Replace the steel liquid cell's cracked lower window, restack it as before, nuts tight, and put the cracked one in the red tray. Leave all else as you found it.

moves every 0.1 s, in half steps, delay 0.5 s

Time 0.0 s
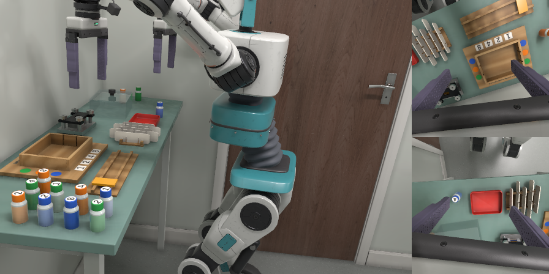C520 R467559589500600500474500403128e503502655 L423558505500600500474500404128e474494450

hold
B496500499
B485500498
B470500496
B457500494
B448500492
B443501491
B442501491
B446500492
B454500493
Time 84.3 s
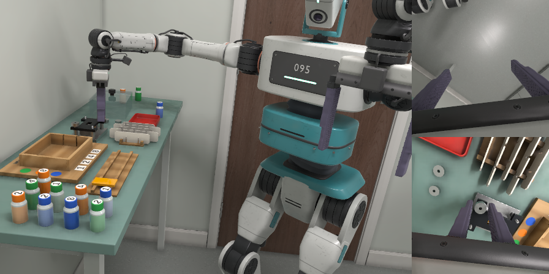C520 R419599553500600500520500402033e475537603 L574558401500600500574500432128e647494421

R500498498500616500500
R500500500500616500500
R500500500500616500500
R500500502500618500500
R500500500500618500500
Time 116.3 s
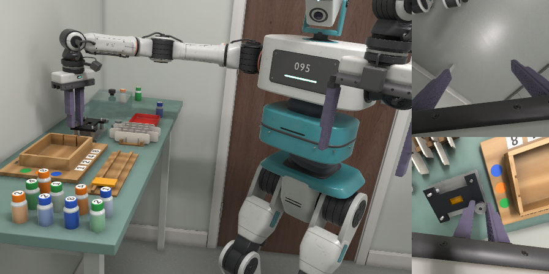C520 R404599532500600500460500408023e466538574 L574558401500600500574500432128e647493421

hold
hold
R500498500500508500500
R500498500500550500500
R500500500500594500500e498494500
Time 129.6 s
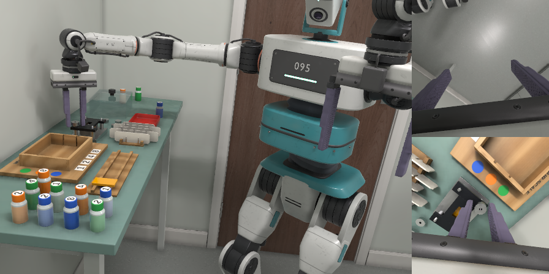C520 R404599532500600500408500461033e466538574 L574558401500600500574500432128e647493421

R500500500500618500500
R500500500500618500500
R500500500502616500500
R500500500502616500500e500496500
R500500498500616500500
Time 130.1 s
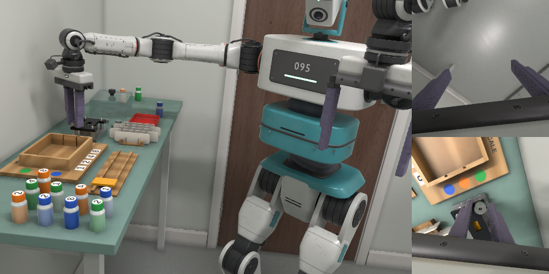C520 R404599532500600500424500566033e465538574 L574558401500600500574500432128e647493421

R500500500500616500500
R500500500500616500500
R500500500500618500500
R500500500502618500500
R500500500502614500500
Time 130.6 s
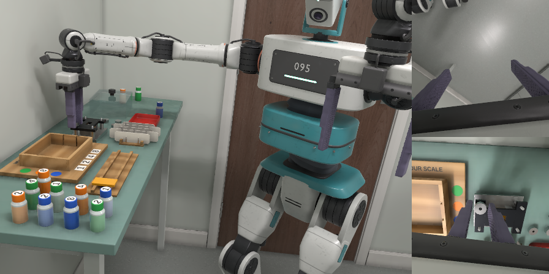C520 R404599532500600500526500596033e465538574 L574558401500600500574500432128e647493421

R500500500500598500500
R500500500500578500467
R500500500500546500500
R500500500500516500500
R500500500500504500500
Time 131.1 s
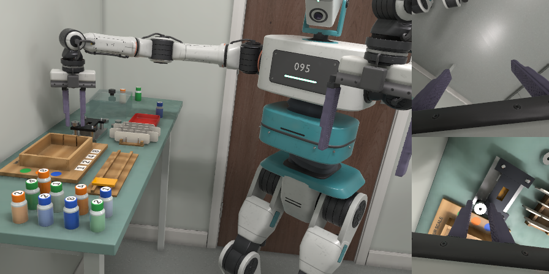C520 R404599531500600500598500518033e465539574 L574558401500600500574500432128e647493421

hold
hold
hold
hold
R500500500500450500500
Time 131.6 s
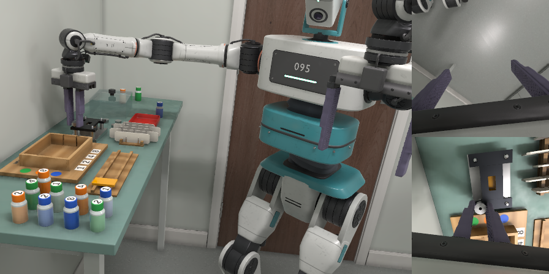C520 R404599531500600500595500470023e465539574 L574558401500600500574500432128e647493421

R500500500500402500500
R500500500500388500500
R500500500500388500500
R500500500500386500500
R500500500500386500500
R500500500500386500500
R500500500500386500500
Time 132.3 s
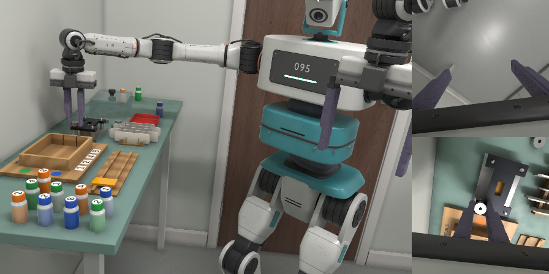C520 R404599531500600500599500516023e465539574 L574558401500600500574500432128e647493421

R500500500500386500500e500492500 Le500500500
R500500500500388498500
R500500500500388498500
R500500500500386500500
R500500500498386500500
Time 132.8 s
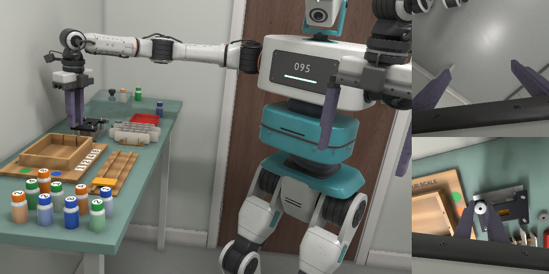C520 R404599532500600500531500595023e465539574 L574558401500600500574500432128e647493421

R500500500500386500500
R500500500500386500500
R500500498500386498500
R500500498500386498500
R500500498500386498500
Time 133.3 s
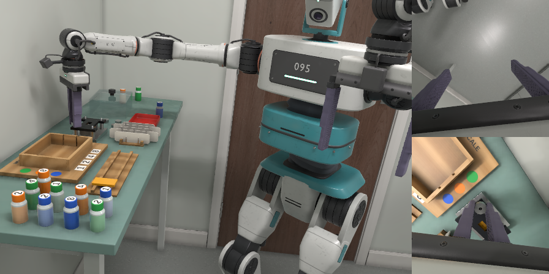C520 R404599532500600500438500579023e465538574 L574558401500600500574500432128e647493421

R500500500500386498500
R500500500500386498500
R500500500500388498500
R500500500500388498500
R500500500500386500500
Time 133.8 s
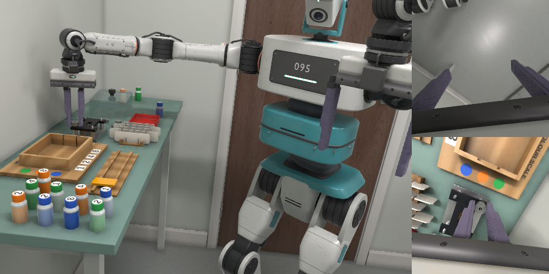C520 R404599532500600500404500471023e465538574 L574558402500600500574500432128e647493421

R500500500500394500510
R500500500500434500500
hold
hold
R500500500500508500500
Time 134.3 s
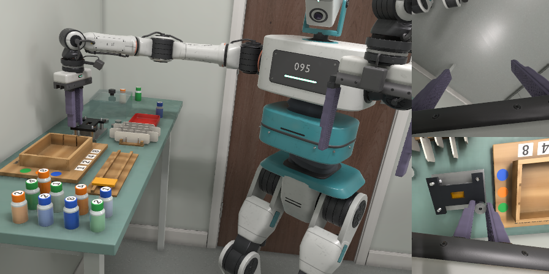C520 R403599532500600500470500404023e465538574 L574558401500600500574500432128e647493421

R500500500500550500500
R502500500500594500500
R502500500500612500500
R500500500500616500500e500494498 Le500500500
R498500500500618500500
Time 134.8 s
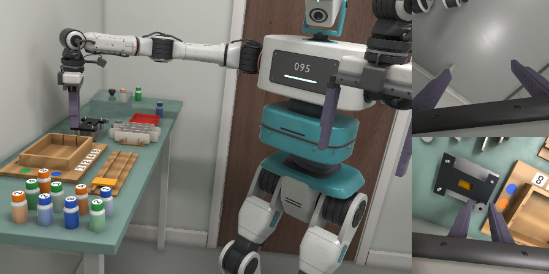C520 R403599531500600500521500402033e466538574 L574558401500600500574500432128e647493421

R500500500500618500500
R500500500500616500500
R500500500500616500500
R500500500500616500500
R500500500500616500500
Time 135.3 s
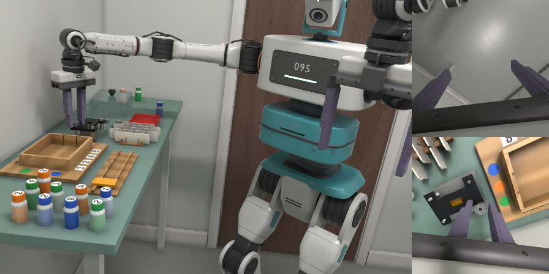C520 R404599532500600500434500425033e466538574 L574558401500600500574500432128e647493421

R500500500500616500500
R500500500500616500500
R500500500500618502500
R500500500500618502500
R500500500500616500500
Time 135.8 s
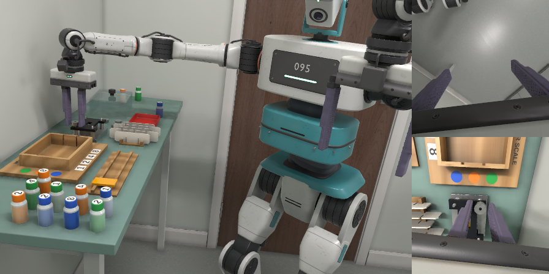C520 R404599532500600500401500516033e465538573 L574558401500600500574500432128e647493421

R500500500500616500500
R500500500500616500500
R500500500500616500500e498494500
R500500500500618500500
R500500500500618500500
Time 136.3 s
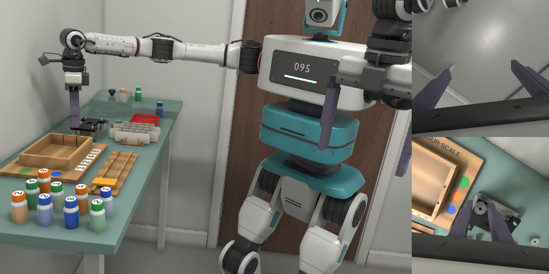C520 R404599532500600500482500598033e466538574 L574558401500600500574500432128e647493421

R500500500500616500500
R500500500500612500500
R500500500500598498500
R500500500500578498467
R500502500500546500500
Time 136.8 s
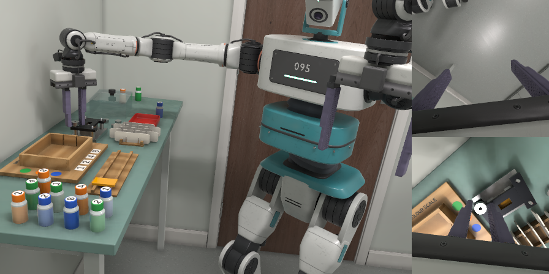C520 R404599531500600500574501567033e466538574 L574558401500600500574500432128e647493421

R500502500500518500500
R500500500
hold
hold
hold
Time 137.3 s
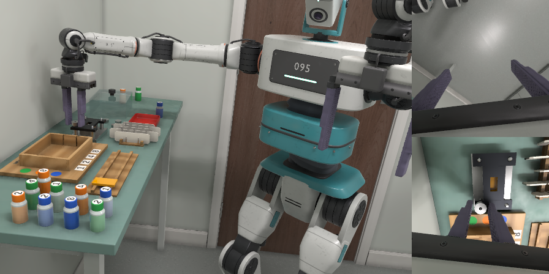C520 R404599531500600500596500473033e465539573 L574558401500600500574500432128e647493421

hold
R500498500500452500500
R500498500500404500500
R500498500500388500500
R500498500500386500500
R500498500500386500500
R500498500500386500500
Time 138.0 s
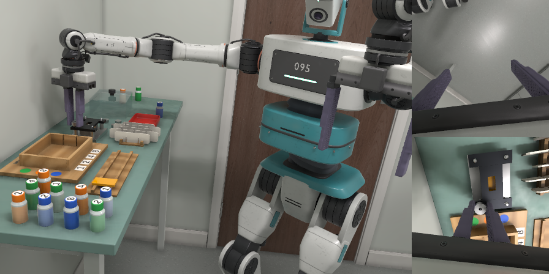C520 R404599532500600500597500475023e465539574 L574558401500600500574500432128e647493421

R500498500500386500500
R500498500500388500500
R500498500500388500500
R500498500500386500500
R500498500500386500500
